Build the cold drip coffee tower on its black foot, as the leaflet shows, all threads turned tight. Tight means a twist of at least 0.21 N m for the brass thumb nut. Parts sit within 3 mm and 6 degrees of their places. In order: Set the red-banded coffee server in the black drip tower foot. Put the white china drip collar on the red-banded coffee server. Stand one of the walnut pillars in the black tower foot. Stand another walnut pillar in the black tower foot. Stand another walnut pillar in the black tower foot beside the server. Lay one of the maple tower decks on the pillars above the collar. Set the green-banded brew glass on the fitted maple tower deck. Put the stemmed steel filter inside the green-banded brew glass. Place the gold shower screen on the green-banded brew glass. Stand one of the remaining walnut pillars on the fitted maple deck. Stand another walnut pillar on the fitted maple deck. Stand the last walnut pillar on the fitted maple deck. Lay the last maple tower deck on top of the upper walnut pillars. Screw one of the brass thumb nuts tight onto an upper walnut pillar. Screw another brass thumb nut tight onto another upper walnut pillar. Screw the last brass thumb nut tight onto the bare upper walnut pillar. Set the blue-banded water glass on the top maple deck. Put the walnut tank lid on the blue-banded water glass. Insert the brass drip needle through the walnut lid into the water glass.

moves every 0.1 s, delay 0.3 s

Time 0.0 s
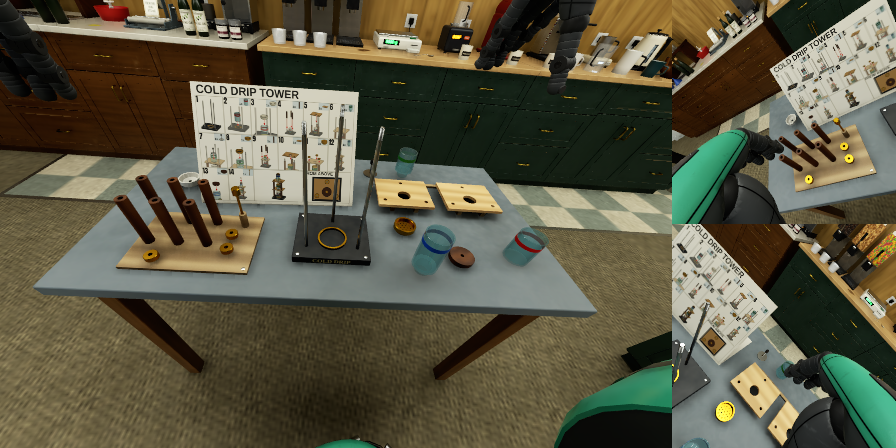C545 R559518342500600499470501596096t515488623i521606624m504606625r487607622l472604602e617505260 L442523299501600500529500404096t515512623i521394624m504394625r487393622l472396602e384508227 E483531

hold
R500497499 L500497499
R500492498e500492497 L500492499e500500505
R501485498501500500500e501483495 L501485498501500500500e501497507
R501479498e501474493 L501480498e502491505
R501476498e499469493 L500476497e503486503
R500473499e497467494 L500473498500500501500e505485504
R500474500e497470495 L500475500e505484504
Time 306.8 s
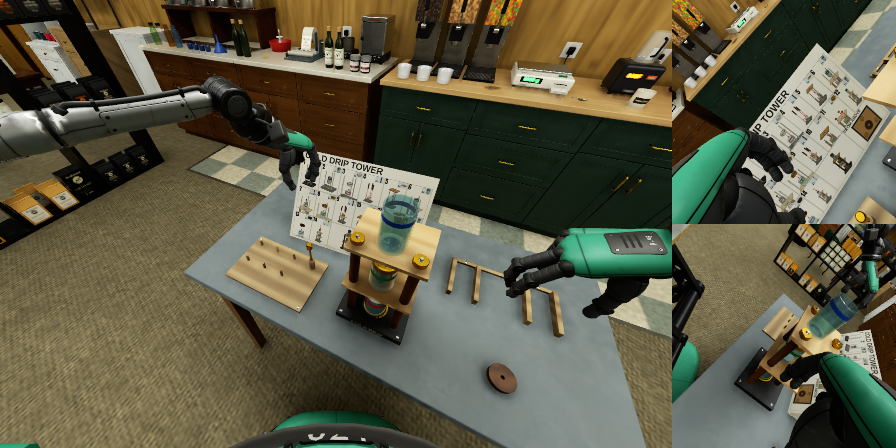C547 R578587291499600500408499538084t515497625i524596626m506597626r490540566l479539560e622522205 L481583365501600501428501431036t515479624i524427625m506428626r490460566l478461559e401531290 E500543

R512551493
R510552494500499500500
R507552495
R505552496
R503552498
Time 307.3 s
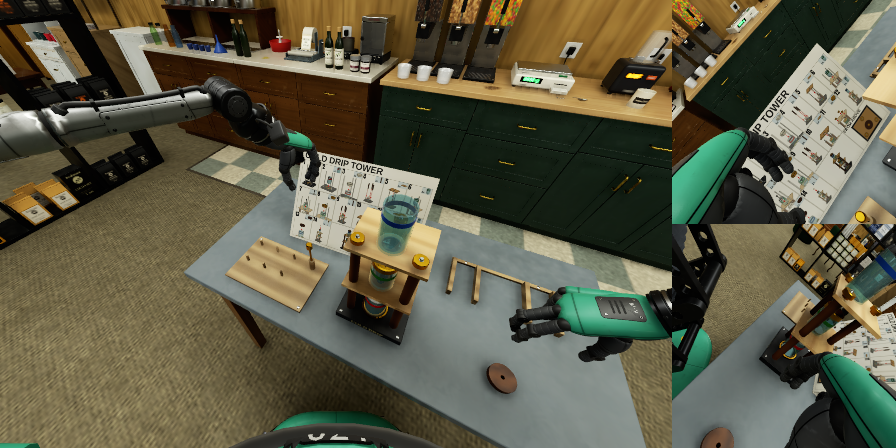C547 R589613284499600500407499537084t515497625i524596626m506597626r490540566l479539560e623523207 L481583365501600501428501431036t515479624i524427625m506428626r490460566l478461559e401531290 E500543

R502550499
R501542499500500499500
R500532500
R500518500
hold
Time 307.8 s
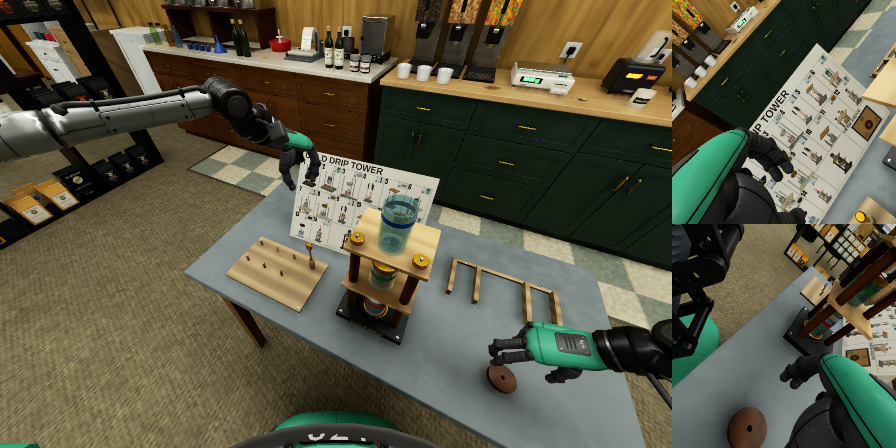C547 R591641283498600500407498537084t515497625i524596626m506597626r490540566l479539560e627533220 L481583365501600501428501431036t515479624i524427625m506428626r490460566l478461559e401531290 E500543

hold
hold
R500508500
R501517501
R500520501
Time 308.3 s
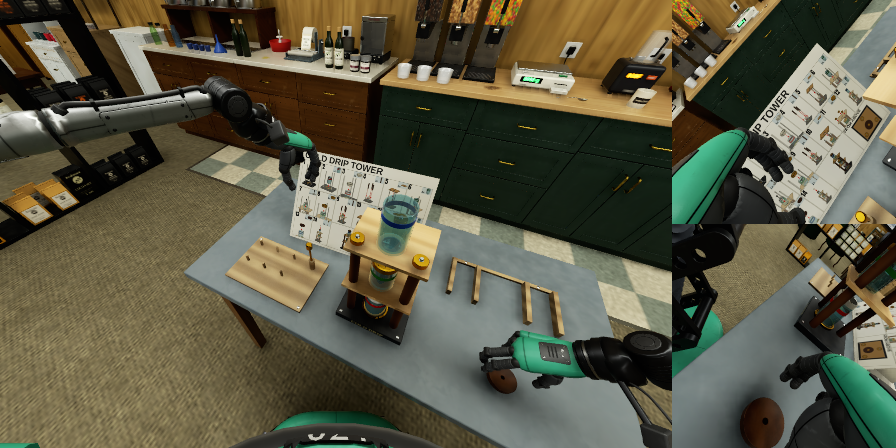C547 R591650283499600500407499537084t515497625i524596626m506597626r490540566l479539560e628537226 L481583365501600501428501431036t515479624i524427625m506428626r490460566l478461559e401531290 E500543

R500518500
R500511499
hold
hold
hold
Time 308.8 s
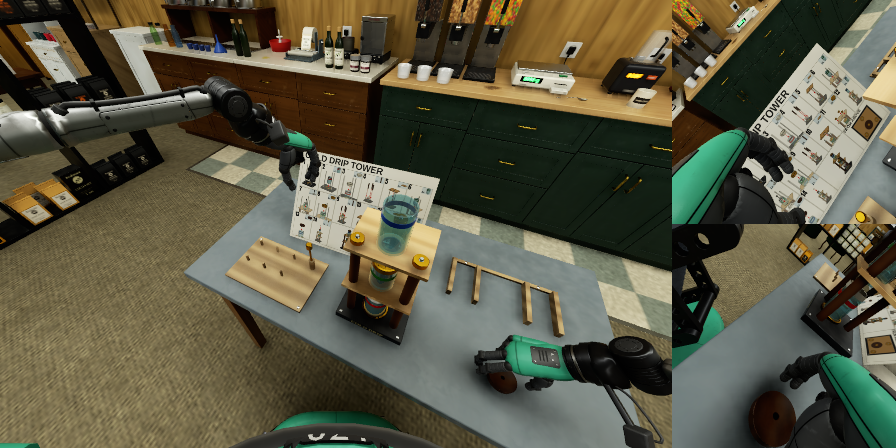C547 R591658283499600500407499537084t515497625i524596626m506597626r490540566l479539560e628541232 L481583365501600501428501431036t515479624i524427625m506428626r490460566l478461559e401531289 E500543

R500500500t500502500i499498500m500498500
R500501501t500507500i499493500m500492500
R500502501t500511500i500489500m500489500
R500502500501500500500t500511500i500489500m500489500
Rt500510500i500489500m500488500
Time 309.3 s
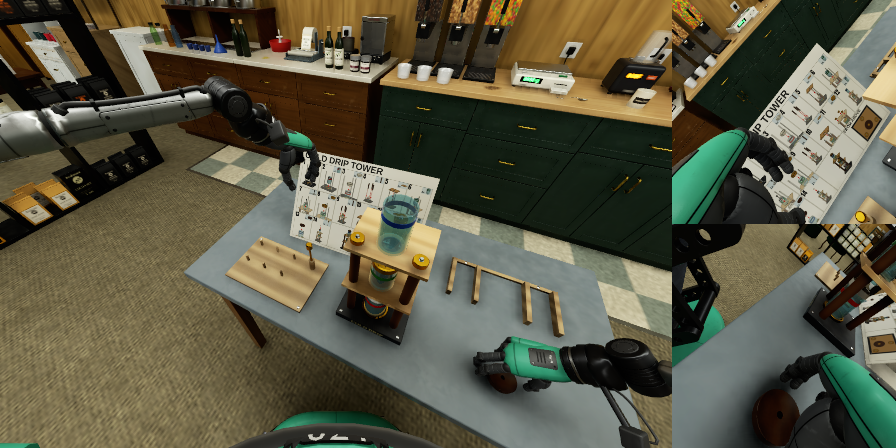C547 R592659283499600500407499537082t515498625i524595626m506595626r490540566l479539560e628541232 L481583365501600501428501431036t515479624i524427625m506428626r490460566l478461559e401531290 E500543

Rt500509500i500495500m500495500
Rt500503500i500496500m500494500
Rt500498500i500500499m500499500
R500497500t500503499i500496499m500496499l500500499
R500485500t501512498i500494499m500494498r500500497l501500497
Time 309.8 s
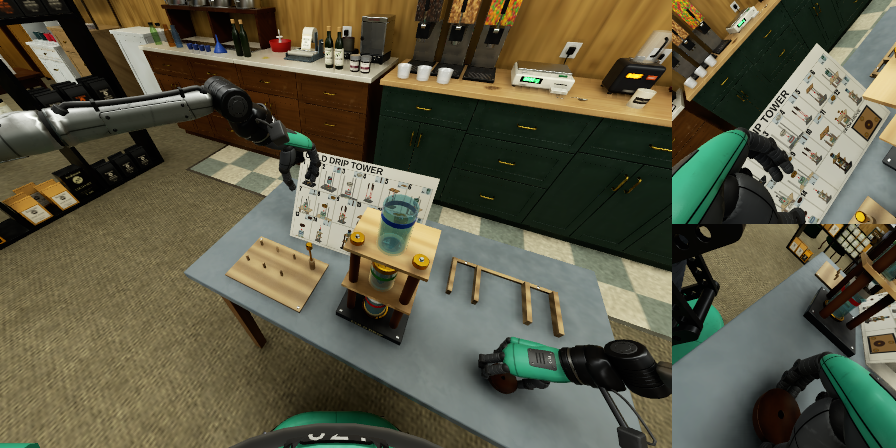C547 R592660283499600501407499537053t515513625i524581626m506580626r490540566l479539560e628542233 L481583365501600501428501431036t515479624i524427625m506428626r490460566l478461559e401531290 E500543

R500471500t501518498i499491500m500491498
R500458500t501516498r500500497
R500450500t501517498i499490499m500490498r500500497l501500497
R500447500t501516498
R500446500t501515498i500491499m499491498r500500497e492481467
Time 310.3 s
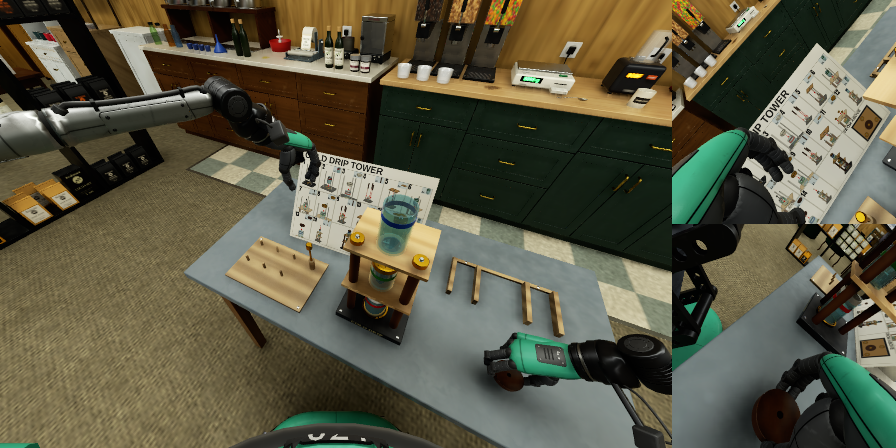C547 R591651283499600501407499537049t515514624i524579625m507578625r490540563l479539557e628538228 L481583365501600501428501431036t515479624i524427625m506428626r490460566l478461559e401531289 E500543

R499446501t500513498i500493499m499493498r500500497l500500498
R497446502t500512499i500494499m500494499l500500498
R495446503t500511499r500501497l500501498
R493447504t501511499i499495499m500495499
R491448506t501511499l500501499
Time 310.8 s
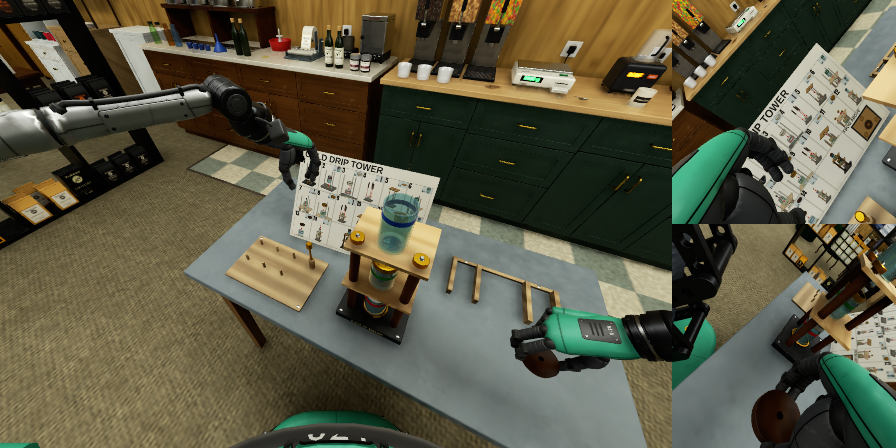C547 R591622283500600501407499537049t515513624i524578625m506577625r490540559l479539553e625527211 L481583365501600501428501431036t515479624i524427625m506428626r490460566l478461559e401531289 E500543

R488448508r499501499l500501499
R484449510499501501500t501512499
R480452512r499501499l500501499
R474457516500501501500
R468462520
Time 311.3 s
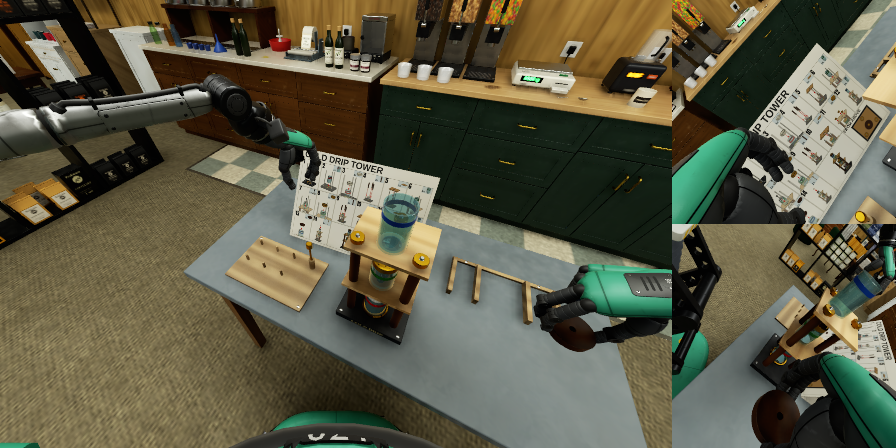C547 R587594286500600501407500537050t515513624i523578625m506577625r490541557l479541551e620521201 L481583365501600501428501431036t515479624i524427625m506428626r490460566l478461559e401531290 E500543

R464468523500501500500
R462472525
R460474525500501501500
R460475525500502501500
R460475525
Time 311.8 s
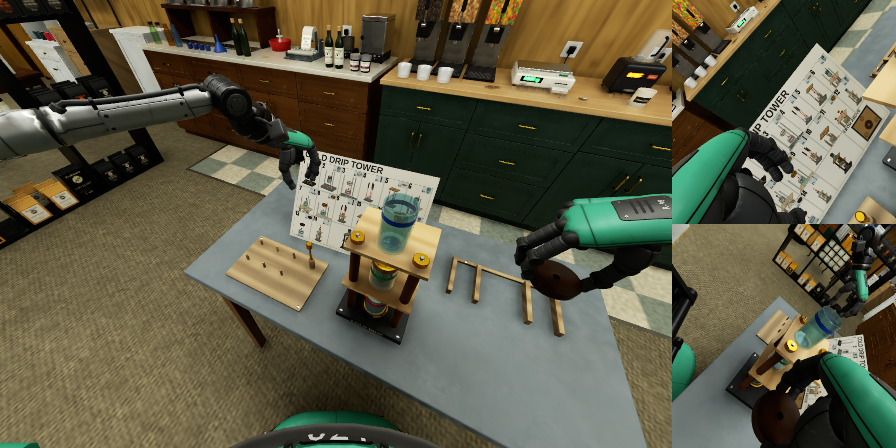C547 R571573296500600500408500539050t515513624i523578625m506577625r490542556l478542551e623522209 L481583365501600501428501431036t515479624i524427625m506428626r490460566l478461559e401531290 E500543

R460474524e500528564
R460474524501502500500e490524568
R459475525e483518567
R458479525500501501500e476512564
R458483525500501501500e472505557
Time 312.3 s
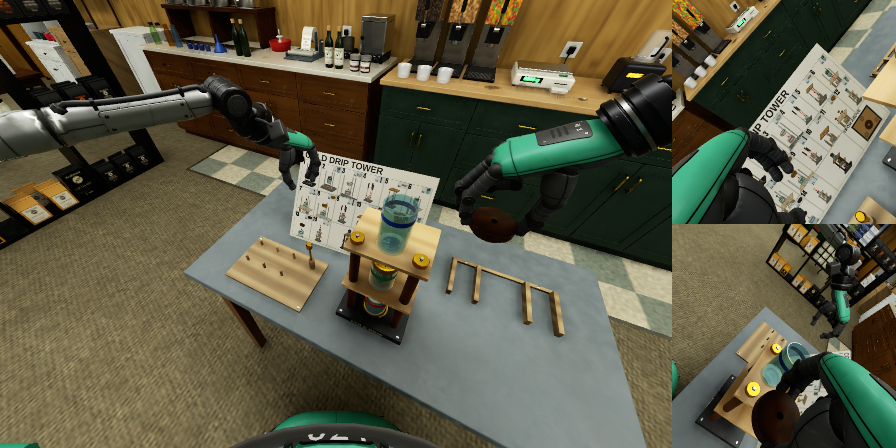C547 R550559309500600500409500540050t515513624i523578625m506577625r490542556l478542551e627535240 L481583365501600501428501431036t515479624i524427625m506428626r490460566l478461559e401531290 E500543

R463497521
R471512516501501500500
R484523509
R494527503
R499518500
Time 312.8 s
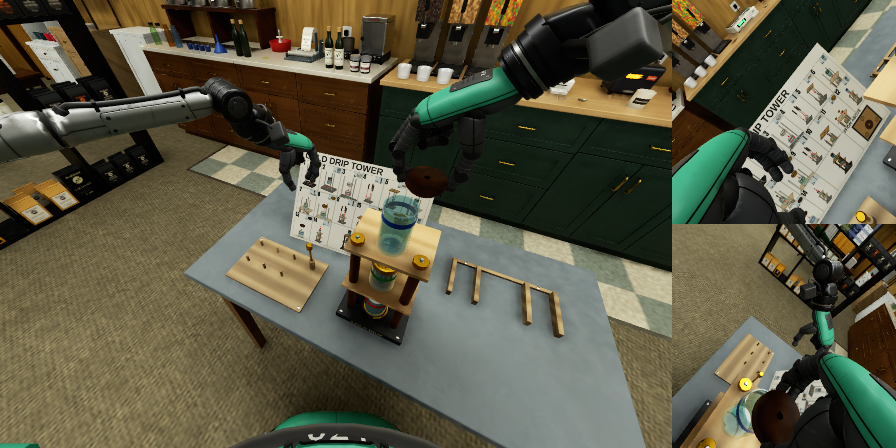C547 R529553322500600500410500543050t515513624i523578625m506577625r490542556l478542551e615542271 L481584365501600501428501431036t515479624i524427625m506428626r490460566l478461559e401531289 E500543

hold
R500501500
R500500500
hold
R498500499499500501500
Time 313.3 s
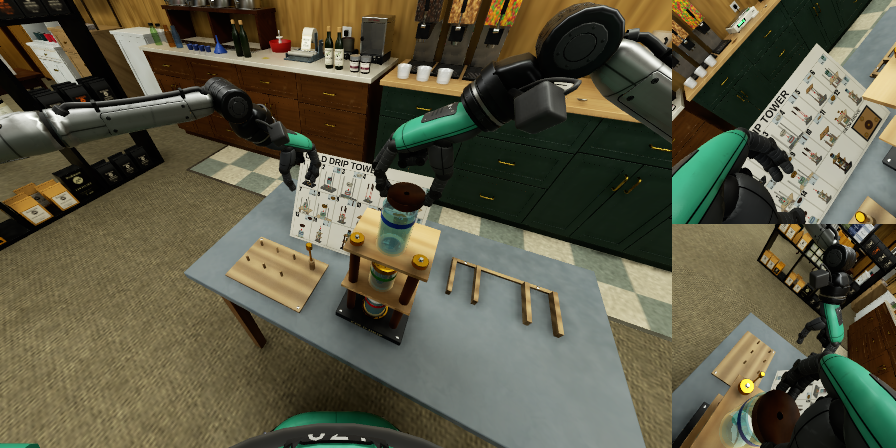C547 R525562324500600501410500543050t515513624i523578625m506577625r490542556l478542551e613545273 L481584365501600501428501431036t515479624i524427625m506428626r490460566l478461559e401531290 E500543

R496502499
R497503500
R499504500
R500504500
R500504500
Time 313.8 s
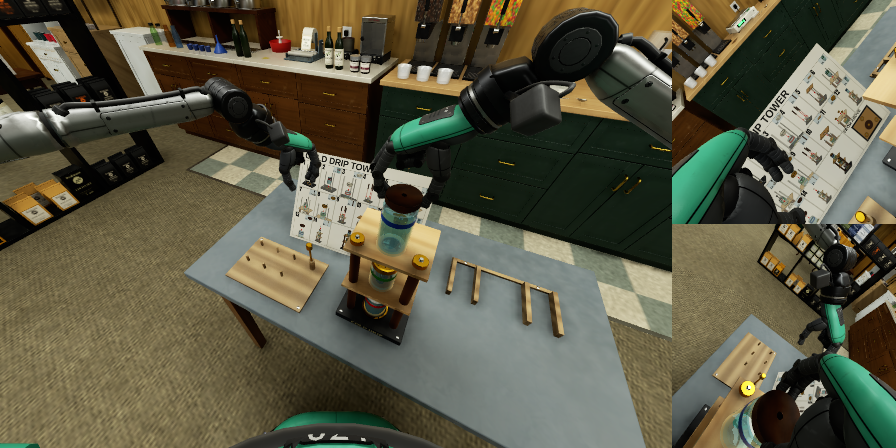C547 R524562324499600500410499543050t515513624i523578625m506577625r490542556l478542551e613546273 L481584365501600501428501431036t515479624i524427625m506428626r490460566l478461559e401531290 E500543

R500504500
R500505499
hold
R500500500
hold
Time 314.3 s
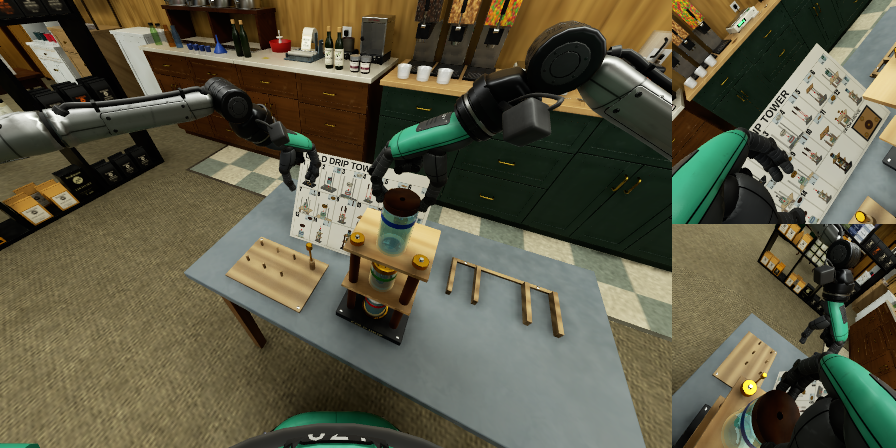C547 R524565324499600500410499543050t515513624i523578625m506577625r490542556l478542551e613546273 L481584365501600501428501431036t515479624i524427625m506428626r490460566l478461559e401531290 E500543

R500500500
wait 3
Rr500501500 L500501499
R500499500t501505500i500497500m500497500 L500510497500498500500
Rt500499500i500501500m500501500r500499500 L501522495500497500500
R500498500r500499500 L501533493500495500500
R500496500t500499500i500502500m500502500 L501540490500494500500
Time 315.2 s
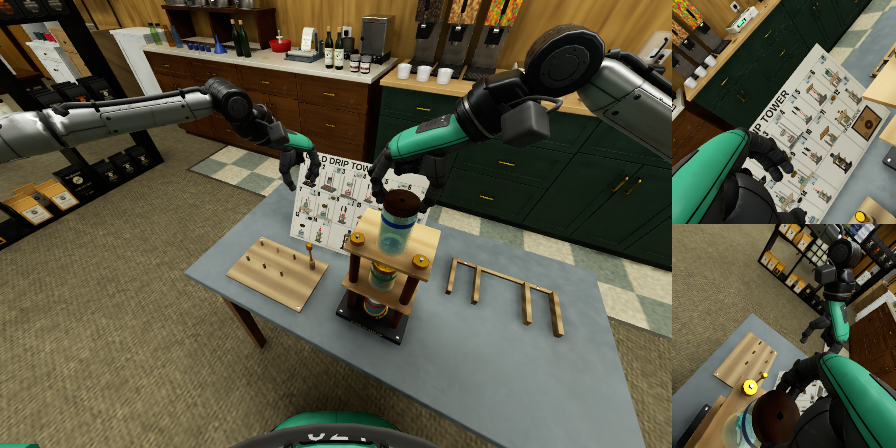C547 R524565324499600500410499543050t515513624i523578625m506577625r490542556l478542551e614547273 L481584365501600501428501431036t515479624i524427625m506428626r490460566l478461559e401531290 E500543

R500486500t500498500i500502500m500502500 L501543489500494500500e501511501
R503475501500501500500t500497500i500503500m500503500 L501544489500494500500
R513468508500504500500t500492500i500509500m500510500r500499502l500500503 L502543491500494500500
R524468515500507500500t500494500r500499506l500499503 L501543492500495501500
R535472522500510500500m500507500r500499505l501498506 L501535496
